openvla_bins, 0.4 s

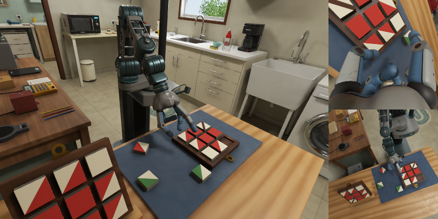R 41 81 686, 32 94 11, -65 30 -70, 38, tips 0 -29 157, 94 0 157, 0 28 158, 23 0 99. Base. Camera 494, 6 -86 -51

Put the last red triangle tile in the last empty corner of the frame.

59 140 107 133 86 97 59 128 128 128 128 128 128 128 128 128 128 128 128 128 128 128
